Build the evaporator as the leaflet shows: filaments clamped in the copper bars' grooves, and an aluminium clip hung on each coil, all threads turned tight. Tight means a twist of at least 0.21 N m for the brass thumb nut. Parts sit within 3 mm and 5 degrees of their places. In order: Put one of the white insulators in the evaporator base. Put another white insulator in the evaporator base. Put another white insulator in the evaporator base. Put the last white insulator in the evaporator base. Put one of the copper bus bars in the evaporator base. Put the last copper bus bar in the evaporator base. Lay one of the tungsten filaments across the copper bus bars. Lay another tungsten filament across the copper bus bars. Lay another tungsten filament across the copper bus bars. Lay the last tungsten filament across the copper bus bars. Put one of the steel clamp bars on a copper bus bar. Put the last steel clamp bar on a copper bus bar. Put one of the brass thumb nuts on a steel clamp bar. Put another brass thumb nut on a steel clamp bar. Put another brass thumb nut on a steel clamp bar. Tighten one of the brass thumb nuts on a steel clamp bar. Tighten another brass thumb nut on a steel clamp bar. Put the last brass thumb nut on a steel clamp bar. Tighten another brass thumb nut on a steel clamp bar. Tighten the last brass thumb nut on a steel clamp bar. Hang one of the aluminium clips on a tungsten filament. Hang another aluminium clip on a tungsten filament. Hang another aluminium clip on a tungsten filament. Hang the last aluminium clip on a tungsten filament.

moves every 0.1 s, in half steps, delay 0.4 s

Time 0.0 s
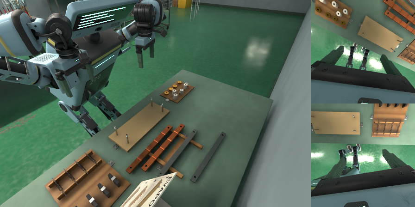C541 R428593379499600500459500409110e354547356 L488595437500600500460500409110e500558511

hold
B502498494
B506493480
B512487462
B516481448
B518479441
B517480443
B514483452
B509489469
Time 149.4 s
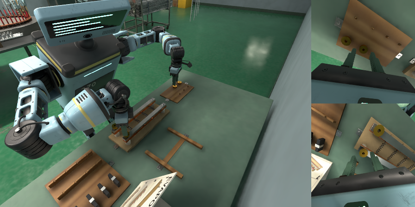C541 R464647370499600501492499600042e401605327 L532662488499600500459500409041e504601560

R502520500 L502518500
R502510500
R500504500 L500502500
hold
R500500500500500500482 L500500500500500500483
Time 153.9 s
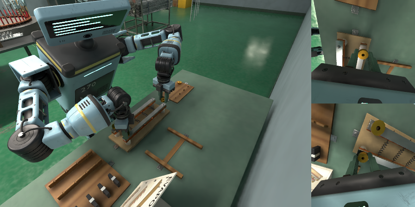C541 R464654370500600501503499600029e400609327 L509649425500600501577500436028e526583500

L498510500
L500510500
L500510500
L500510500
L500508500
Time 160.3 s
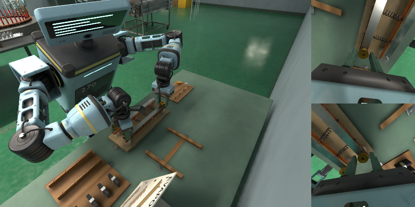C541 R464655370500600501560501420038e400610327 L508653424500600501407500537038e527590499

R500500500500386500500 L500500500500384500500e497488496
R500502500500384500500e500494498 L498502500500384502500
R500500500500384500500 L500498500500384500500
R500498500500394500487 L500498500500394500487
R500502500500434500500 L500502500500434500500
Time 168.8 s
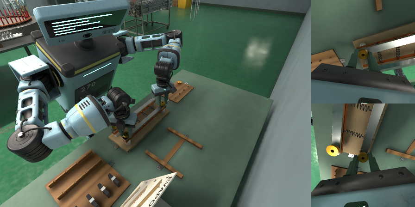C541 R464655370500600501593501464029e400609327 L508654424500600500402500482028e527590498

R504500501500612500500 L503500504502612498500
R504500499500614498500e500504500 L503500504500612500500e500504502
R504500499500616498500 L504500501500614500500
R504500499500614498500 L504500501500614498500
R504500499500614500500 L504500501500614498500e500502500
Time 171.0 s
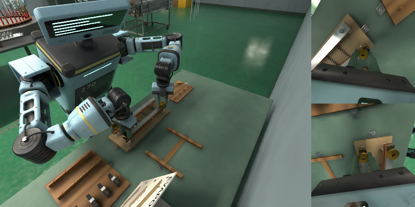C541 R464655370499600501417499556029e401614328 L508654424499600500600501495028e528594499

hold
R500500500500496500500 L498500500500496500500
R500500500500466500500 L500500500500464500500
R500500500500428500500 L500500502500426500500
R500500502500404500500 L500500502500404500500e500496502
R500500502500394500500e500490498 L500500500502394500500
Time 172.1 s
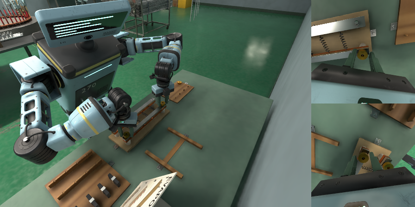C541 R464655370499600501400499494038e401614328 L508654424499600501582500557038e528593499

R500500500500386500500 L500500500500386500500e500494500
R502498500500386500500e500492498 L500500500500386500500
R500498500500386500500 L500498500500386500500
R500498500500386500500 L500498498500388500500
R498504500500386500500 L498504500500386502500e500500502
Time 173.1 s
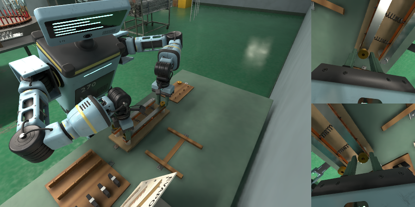C541 R464655370500600501557501418038e400611327 L508654424500600501409499541038e528591498

R500500500500386500500 L500500500500386500500
R500500500500386500500e500490498 L500500500500388500500
R500500500500384500500 L500500500500386500500
R500500500500386500500 L500500500500384500500e497488496
R500500500500388500500 L500500500500386500500
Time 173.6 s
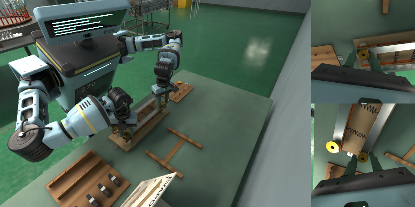C541 R464655370500600501598500519038e400609327 L508654424500600501427500432038e527589498

R500500500502386500500e498496500 L500500500500388500500
R500498500502386500500 L500498500500388500500
R500500500500412500488 L500500500500410500488
R500502500500456500500 L498504500500456500500
hold
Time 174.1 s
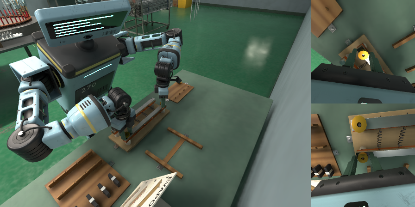C541 R464655370499600501531499595038e400608327 L508654424500600501523501403038e527587498

hold
hold
hold
R500500500500548498500e498496498 L500500500500548500500
R500500500500594500500 L500500500500594500500
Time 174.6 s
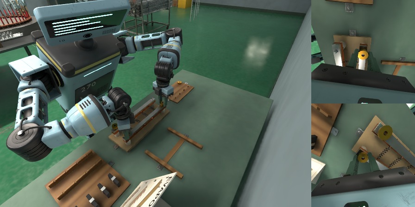C541 R464655370499600501480499598029e400608327 L508654424500600501568500426028e527587498

R500500500500612500500 L500500500500612500500e500504500
R500500500500614500500 L500500500500614500500
R500500500500614500500e500500500 L500500502500614500500
R500500502500614500500 L500500502500614500500
R500500502500614500500 L500500502500614500500
R500500502500614500500 L500500502500614500500e502506500
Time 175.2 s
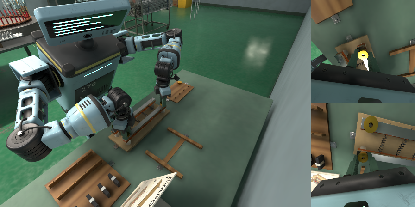C541 R464655370500600501534499594028e400608327 L508654424500600500520500402028e527588498

R500500502500616500500 L500500502500616500500
R500500502500614500500 L501500504500614500500e502500500
R502500502500614500500e502502502 L501500504502614500500
R502500502500614500500 L501500504502614500500
R502500502500614500500 L503500504500614500500
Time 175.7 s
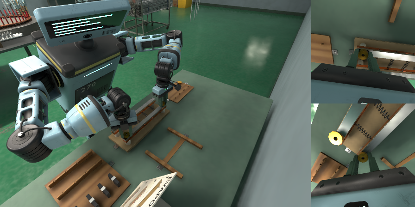C541 R464655370500600501600500506028e400609327 L508654424500600500418500443028e527590498

R504500501500614500500e502506502 L503500504500614500500
R504500501500614500500 L503500504502612500500
R504500501500616498500 L505500503502614498500e500498498
R504500501500614498500 L505500503500614498500
R504500499500614500500e500504500 L505500503500614500500
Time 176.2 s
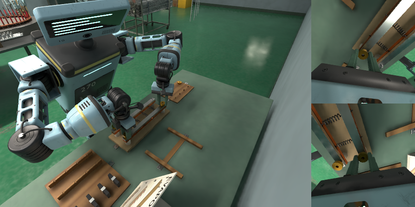C541 R463655370499600501554501416028e400611327 L508654424499600500410499544028e528592499

R504500499500614500500 L505500503500614500500
R504500499500616500500 L505500503500614498500e501504504
R504500499498614498500 L504500501500614498500
R504500497498614498500e500502500 L504500501502614498500e500498500
R504500497500614500500 L504500501500614500500
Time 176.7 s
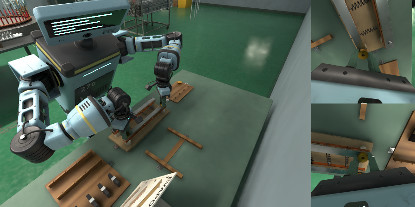C541 R463655370499600501454500411028e401612328 L508654424499600500494499600028e528593499

R504500497500614500500 L504500501500612500500
R502500498500616500500 L504500501500614498500e500502502
R502500498498608500500e500502500 L504500501500608498500
R502500498498568500500 L504500501500568498500
hold
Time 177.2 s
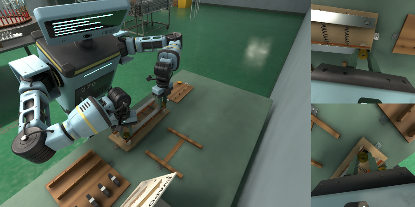C541 R464655370499600501401499486028e401613328 L508654424499600500578500563028e528594499

R502500498500504500500
hold
R502500498500500500510 L504498499502500500510
hold
L502500500500498500500
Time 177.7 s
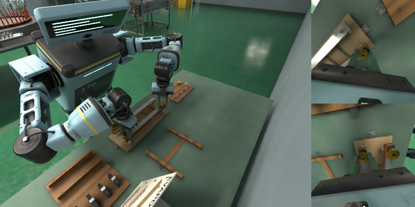C541 R464655370499600501417498555028e401615328 L508654424500600500600500495028e528594499

hold
R498500500500492500500 L498500500500492500500
R498500500500452498500 L498500500500460500500
R500500500500410498500 L500500500500424500500
R500500500500392500500 L500500500500406500500e500496500
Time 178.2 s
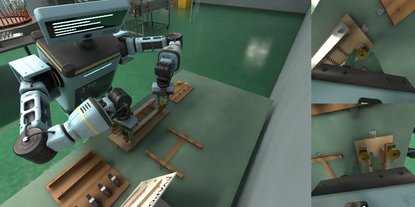C541 R464655370499600502417498556038e401615328 L509654424500600501600500496038e528594499

R500500500500388500500e502488500 L500500500500404500500
R500500500500384500500 L500500500500402500500
R500498500500384500500 L500500500500402500500
R500502500500386500500 L500502500500402500500e500498500
R500500500500386500500e500490498 L500500500500402500500
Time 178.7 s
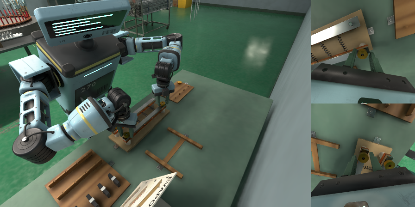C541 R464655370499600501400499494038e401614328 L508654424500600501587500549038e528594499

R500500500500386500500 L498498500500402500500
R500498500500386500500 L498500500500402500500e500496500
R500502500500386500500e500492500 L500502500502402500500
R500500500500386500500 L500500500502402500500
R502498500500386500500 L502498498500402500500
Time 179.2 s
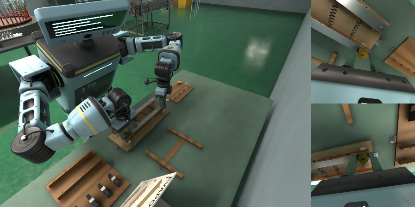C541 R464655370499600501447500415038e401612328 L508654424500600500524500597038e528593499

R500504500500384500500 L500504502500402500500
R500500500500386500500 L502498500500402500500e501496504
R500500500500386500500e500490498 L500498500500402500500
R500498500500386500500 L500500500500404500500
R500496500500386498500 L498500500500404500500
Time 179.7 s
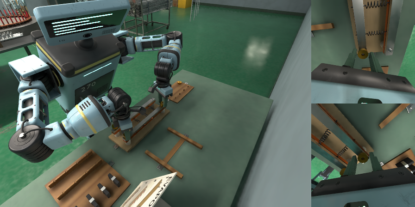C541 R464655370499600501557501418038e400610327 L508654424500600501431499573038e528592498

R500502500500386500500 L500502500500402500500e500494500
R500500500500386500500 L500500500500402500500
R500500500500386500500e498494498 L500498500500402500500
R500500500500384500500 L500500500500402500500
R500500500500386500500 L500500500500402500500
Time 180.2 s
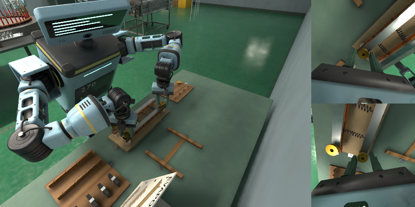C541 R464655370500600501600500509038e400609327 L508654424500600501400500491038e527591498

R500500500500386500500e500492498 L500500500500402500500e502494500
R500500500500386500500 L500500500500402500500
R500500500500394500500 L498500500500408500500e500494500
R500500500500434500500 L500500500500442500500
R500500500500474500500
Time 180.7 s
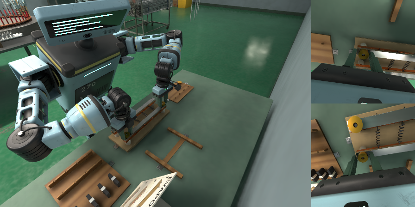C541 R464655370500600501541499591038e400608327 L508654424500600501446501416038e527589498

hold
hold
R500498500500502500481 L500498500500500500481
R500500500
L500500500
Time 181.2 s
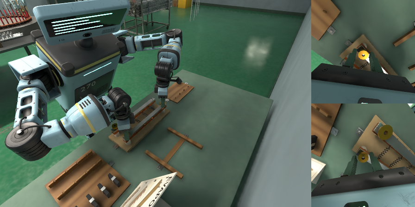C541 R464655370499600501480499598038e400607327 L508654424500600501496501400038e527589498

hold
R500500500500508500500 L500500502500508500500
R500500500500544500500 L500500502500540500500
R500500500500584500500e502504500 L500500502500576500500e500500500
R500500500500606500500 L500500502500596500500
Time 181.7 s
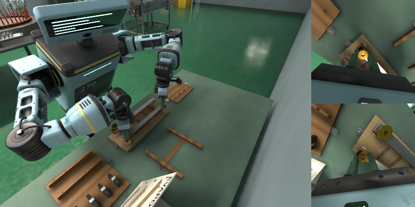C541 R464655370499600501481499598027e400607327 L508654424500600500496500400027e527589498

R500500500500608500500 L500500502500598500500
R500500500500608500500 L500500502500600500500e502504502
R500500500500610500500 L500500502500600500500
R500500500500608500500 L501500504500598500500
R502500502500610500500e500502500 L501500504500600500500e500502502
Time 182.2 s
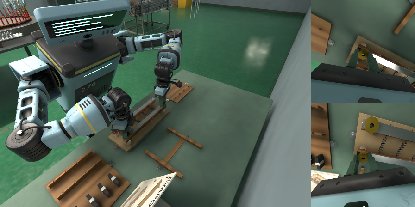C541 R464655370499600501541499591027e400608327 L508654424500600501444500417027e527590498

R502500502500610500500 L503500504500600500500
R502500502500610500500 L503500504500600500500
R502500502500608500500 L503500504500600500500e500500500
R502500502500608500500 L503500504500600500500
R502500502500608500500e502500502 L503500504500598500500
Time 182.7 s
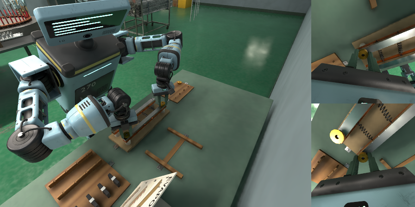C541 R464655370500600501599500514027e400609327 L508654424500600501400500494027e528591498

R502500502500606500500 L503500504500596500500
R502500502500580500500 L503500504500572500500
R504500501500552500500 L505500503500548500500
R504500501500538500500 L505500503500536500500
R504500499500536500500 L505500503500534500500
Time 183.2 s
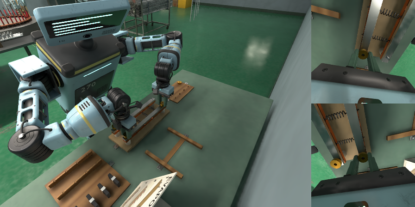C541 R463655370500600501565501424027e400610327 L508654424500600501433499575027e528592498

R504500499500536500500 L505500503500534500500
R504500499500542500500e502496500 L505500503500538500500e500496502
R504500499500566500500 L505500503500558500500
R504500499500588500500 L505500503500580500500
R504500499500584500500 L504500501500578500500
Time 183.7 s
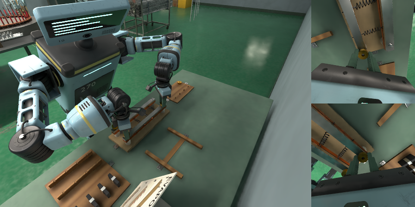C541 R463655370500600501527501404027e400611327 L508654424500600501467499594027e528593498

R504500499500564500500 L504500501500562500500e501500504
R504500499500542500500 L504500501500542500500
R504500499500526500500 L504500501500528500500
R504500499500520500500e500494500 L504500501500520500500
R504500499500518500500 L504500501500520500500
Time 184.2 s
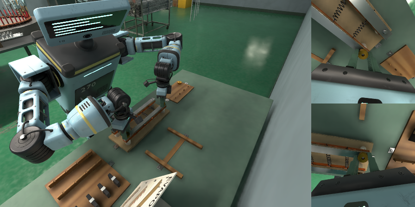C541 R463655370500600501466501406027e400612328 L508654424500600501522499598027e528594498

R502500500500500500500 L502500500500500500500
hold
hold
hold
hold
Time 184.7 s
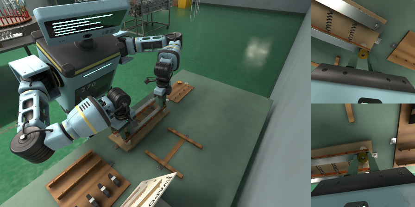C541 R463655370500600501441500419027e400612328 L508654424500600501548499588027e528594498

R502500500500502500500
R502500500500522500500
R504500499500542500500
R504500499500552500500
R504500499500554500500
R504500499500554500500
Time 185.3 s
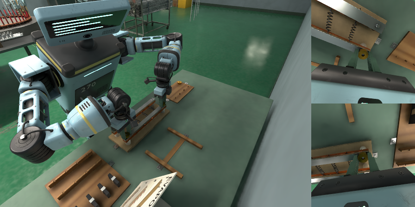C541 R463655370500600501439500421027e400612328 L508654424500600501545499589027e528594498

R504500499500552500500
R500500500500488500500
R500500500500468500500
hold
hold
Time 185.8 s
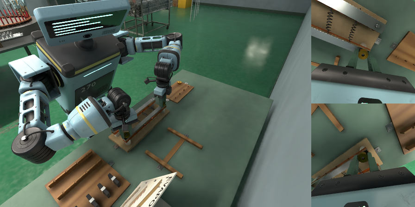C541 R464655370499600501409500458027e401614328 L508654424500600501545499589027e528594498

hold
R502500500500506500500 L502500502500508500500
R504500499500516500500 L504502501500516500500
R504500499500522500500 L504502501500522500500
R504500497500522500500 L504502501500522500500
R502500498500514500500 L504502501500514500500
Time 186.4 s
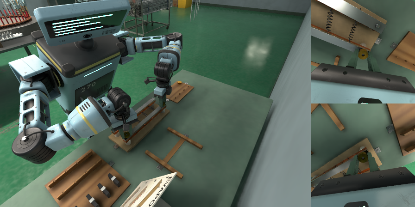C541 R464655370499600501415500447027e401614328 L508654424500600501546499589027e528594498

hold
hold
L502500500500500500500
hold
hold
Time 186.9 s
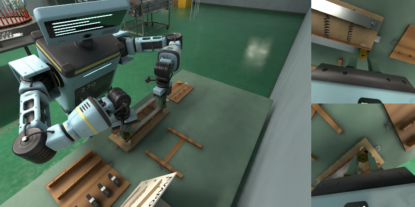C541 R464655370499600501409500458027e401614328 L508654424499600501557500582027e528594498

hold
L500500500
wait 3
R504500499500504500514 L500500500500500500514
hold
R502500500500502500500
hold
R498496500 L500496502
R494480503e499476496 L505482505500502500500
R493468505500492500500e497458493 L509468517500496500500
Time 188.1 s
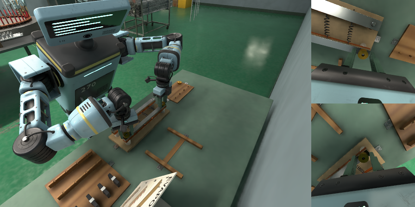C541 R464655370499600501409500459041e401614328 L508654424499600501557500582041e528594498

R491472508500458500500e497468494 L518470539500470500500
R489484508500422500500e497484496 L528480562500442500500
R491490508500404500500 L538492580500424500500
R491492508500398500500 L540498592500418500500
R491494508500396500500 L541500598502416500500e479506604
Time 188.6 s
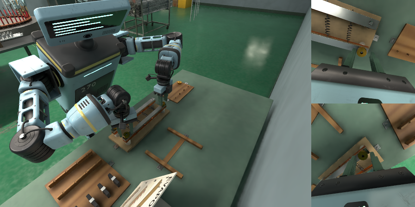C541 R463651371499600501411500454041e401608327 L509650426499600500554500584041e528592503

R489496508500394500500 L543500598502414500500e472506601
R487496509500396500500 L542500594500416500500e465508596
R488496510500396500500 L543500596500416500500e461512593
R488496510500396500500 L541500598502416500500e456514588
R488498510500396500500 L541500596502416500500e454514580
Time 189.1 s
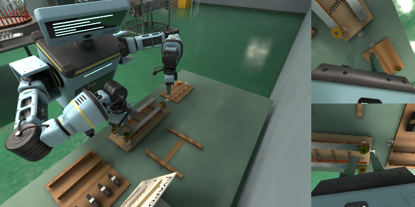C541 R461649373500600501472501404041e400607327 L518648447499600500492500600041e525593524

R487500509500396500500 L542500594500416500500
R488498510500396500500 L542500594500416500500
R488498510498396500500e497480496 L537506589502410502500
R486498511498396500500e498468498 L536514581500412500500
R487496509500398500500e496482499 L531534567500436500500
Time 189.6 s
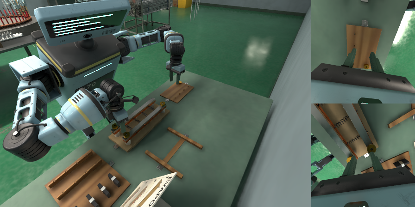C541 R457647376500600501571501430041e399607326 L531648476499600500419500558041e511597553

R488496510502396500500e498496500 L524550552502464500500
R488500510500396502500e500502498 L512556532502486500500
R488498510500396500500e500502500 L507544513
R488496510500396500500e498502498 L503526504
R487496509500396500500e498502498 L500510500500500500500
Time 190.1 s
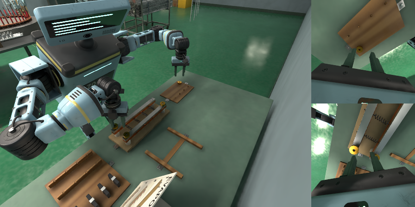C541 R453647378500600501598500518041e398603326 L540653497499600500400499491041e500601564

R485500509500398500500e500504502
R487498509500406500500e498504498
R491498508500424500500e500502500
R493500505500446500500e500502500
R496500503500470500500
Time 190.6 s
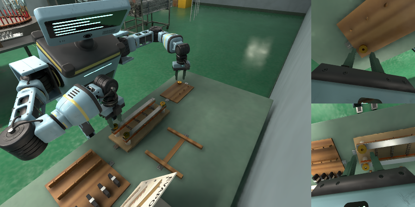C541 R450646381499600501541499591041e398604326 L541662500499600500401499488041e499602565

R498500500500488500500
hold
hold
hold
hold
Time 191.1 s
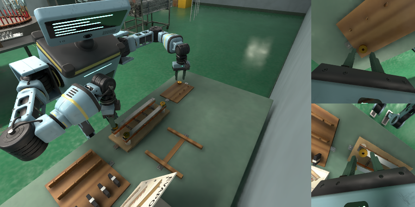C541 R448646382499600501489499599041e398604326 L541661500499600500401499488041e499602565

hold
R500510500500510500500 L500512498
R500522500500520500500 L502524498
R500528500500520502500 L502530500500502500500
R500528500500516500500 L502530500
R500526502 L500524500
R500520500 L498518500
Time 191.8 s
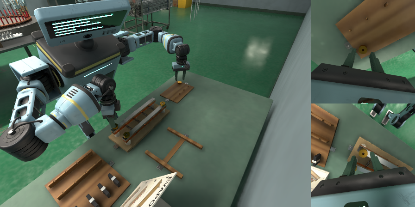C541 R448648383500600501496499600041e397606325 L541664500499600500401499488041e500602565

R500510500
R500504500
hold
R500500500500500500483 L502500500500500500483
R500500500
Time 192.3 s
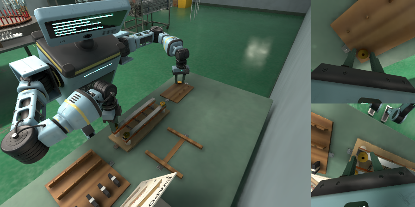C541 R448654383500600501503499600041e397609326 L541669500499600500401499489041e500602564

L500500500
hold
hold
hold
L500484500
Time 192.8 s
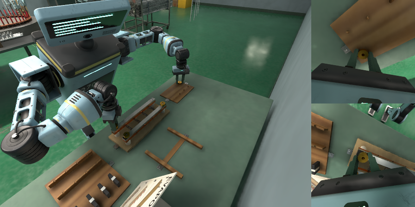C541 R448654383500600501503499600029e397609326 L542669500499600500401499489029e500602564

L500464500
L500444500
L500430498
L495414493
L489410484500494500500
L473430464500468500500
L457456445500438500500
